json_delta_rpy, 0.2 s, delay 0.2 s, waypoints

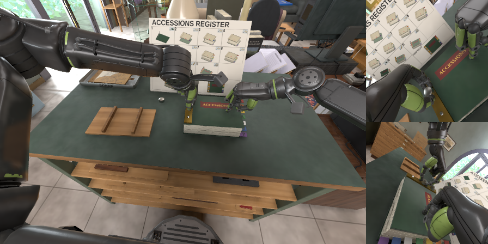R 496 -115 68, 7 35 -93, 20 91 36, 0, tips 21 44 80, 16 52 126, 6 44 75, -10 40 66, -20 34 61. L 495 31 81, -1 0 -100, -99 15 1, 17, tips 17 -32 124, 23 -63 125, 6 -64 125, -10 -40 60, -21 -40 54. Base. Head 7 49. Camera 99 9 436, 65 8 -75, 12 -99 0

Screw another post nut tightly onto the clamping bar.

{"right": {"position": {"x": -1.1, "y": -1.3, "z": -10.3}, "rotation": {"roll": -1.2, "pitch": 0.3, "yaw": 0.0}, "thumb": {"thumb_x": 0.0, "thumb_y": -0.2, "thumb_z": -0.3}, "index": {"index_x": 0.9, "index_y": -3.7, "index_z": -1.2}, "middle": {"middle_x": -0.1, "middle_y": -0.6, "middle_z": -0.6}, "ring": {"ring_x": 0.2, "ring_y": 0.2, "ring_z": 0.5}, "little": {"little_x": 0.2, "little_y": -0.1, "little_z": 0.0}}, "left": {"position": {"x": -0.1, "y": 2.1, "z": 0.3}, "rotation": {"roll": -0.5, "pitch": -0.3, "yaw": -39.6}, "grip": 0.03, "thumb": {"thumb_x": -2.0, "thumb_y": -13.7, "thumb_z": -4.4}, "index": {"index_x": -1.0, "index_y": 7.1, "index_z": -2.0}, "middle": {"middle_x": -0.8, "middle_y": 7.6, "middle_z": -2.9}, "ring": {"ring_x": 0.0, "ring_y": -1.0, "ring_z": -2.4}, "little": {"little_x": -0.2, "little_y": -1.1, "little_z": -2.6}}, "base": {"forward": 0.0, "left": 0.2, "turn_left": 0.0}}
